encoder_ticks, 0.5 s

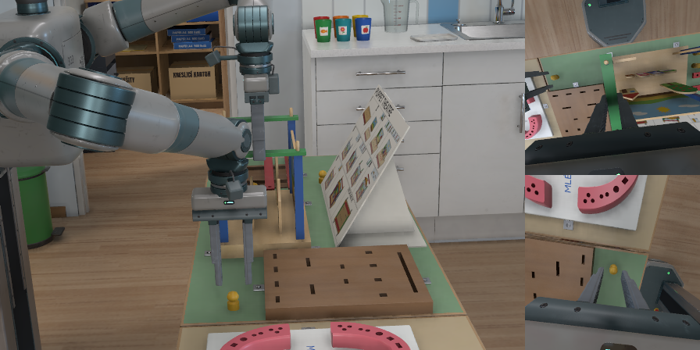R joints 104 65 -124 129 -99 69 -26, 446 -347 41, 0 1 -100, -100 0 0, 41. L joints 108 4 -101 100 106 -78 92, 502 -97 198, 0 0 -100, 0 100 0, 23. Torso joints 660. Base. Camera 501 -1658 660, 0 95 -31, 100 -2 -4
3232,2783,637,3514,924,2838,1755,41,3278,2094,904,3185,3257,1158,3098,23,660,0,0,2048

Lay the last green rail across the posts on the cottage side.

3232,2782,637,3514,924,2838,1755,41,3279,2092,902,3186,3254,1157,3101,45,660,0,0,2048
